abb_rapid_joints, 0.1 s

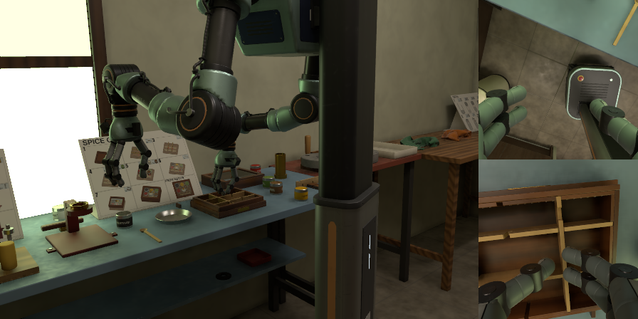R joints -1 -1 84 5 -80 -69, 416 -208 68, 4 10 -99, 37 92 11, 7, tips 0 -12 145, 12 12 146, -12 12 146. L joints -13 23 126 24 -110 104, 333 301 243, 0 0 -100, 0 -100 0, 65, tips 0 42 146, 12 -41 147, -12 -41 147. Torso joints 922. Base. Camera -463 1010 486, 54 -82 -20, -84 -55 -3
T_ROB_R: MoveAbsJ [-1.0,-0.9,84.0,4.9,-80.5,-69.0], vmax, fine, tool0;
T_ROB_R: g_MoveTo 7.3;
T_ROB_R: Set_thumb [0.0,-12.3,144.8];
T_ROB_R: Set_index [11.5,12.0,146.1];
T_ROB_R: Set_middle [-11.5,12.2,146.2];
T_ROB_L: MoveAbsJ [-13.3,22.9,126.0,23.8,-110.0,104.2], vmax, fine, tool0;
T_ROB_L: g_MoveTo 65.3;
T_ROB_L: Set_thumb [0.0,41.8,145.8];
T_ROB_L: Set_index [11.5,-40.5,146.9];
T_ROB_L: Set_middle [-11.5,-40.5,146.9];
Set_torso [921.5];
Set_base [0.0,0.0,0.0];

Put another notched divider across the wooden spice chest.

T_ROB_R: MoveAbsJ [-4.2,6.9,89.2,11.7,-83.0,-56.9], vmax, fine, tool0;
T_ROB_R: g_MoveTo 10.1;
T_ROB_R: Set_thumb [0.0,-14.0,144.7];
T_ROB_R: Set_index [11.5,12.8,146.3];
T_ROB_R: Set_middle [-11.5,13.1,146.3];
T_ROB_L: MoveAbsJ [-13.3,22.7,126.1,23.5,-110.1,104.0], vmax, fine, tool0;
T_ROB_L: g_MoveTo 66.2;
T_ROB_L: Set_thumb [0.0,42.4,146.0];
T_ROB_L: Set_index [11.5,-40.9,146.9];
T_ROB_L: Set_middle [-11.5,-40.9,146.9];
Set_base [0.0,0.1,0.0];
